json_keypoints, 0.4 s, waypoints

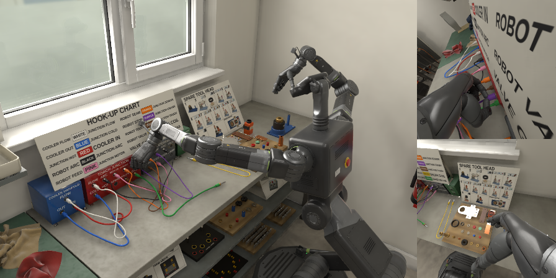R 393 -282 332, -27 55 -79, 94 -3 -34, 96, tips 15 -12 123, 21 106 124, 4 106 125, -13 107 122, -28 104 102. L 683 476 80, 21 1 -98, 8 -100 0, 0, tips 16 -39 107, 18 -55 110, 7 -45 63, -10 -43 56, -22 -42 51. Base. Camera -438 1335 974, 56 -68 -47, -76 -64 2
{"right": {"points": [425.6, -348.3, 426.8, 338.7, -280.4, 351.8, 447.8, -283.7, 312.4], "thumb": [15.0, -12.1, 123.1], "index": [21.1, 105.7, 124.2], "middle": [4.0, 106.3, 125.3], "ring": [-12.5, 106.7, 121.6], "little": [-28.1, 104.4, 102.2]}, "left": {"points": [657.9, 474.4, 197.2, 683.4, 465.9, 79.9, 681.9, 485.8, 79.8], "thumb": [16.2, -38.5, 106.6], "index": [18.4, -54.5, 110.0], "middle": [6.7, -44.7, 62.7], "ring": [-10.1, -42.7, 55.9], "little": [-21.8, -41.7, 51.1]}, "base": [0.0, 0.0, 0.000]}

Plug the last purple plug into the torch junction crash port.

{"right": {"points": [427.7, -347.7, 426.3, 340.7, -279.9, 351.5, 449.6, -283.1, 311.7], "thumb": [14.9, -12.0, 123.1]}, "left": {"points": [657.2, 475.4, 196.5, 683.4, 466.8, 79.2, 681.9, 486.7, 79.1], "thumb": [22.2, -64.7, 86.6], "index": [25.6, -28.1, 86.5], "middle": [6.7, -44.6, 62.8], "ring": [-10.6, -43.4, 55.4], "little": [-21.3, -41.7, 51.2]}, "base": [0.0, 0.0, -0.001]}
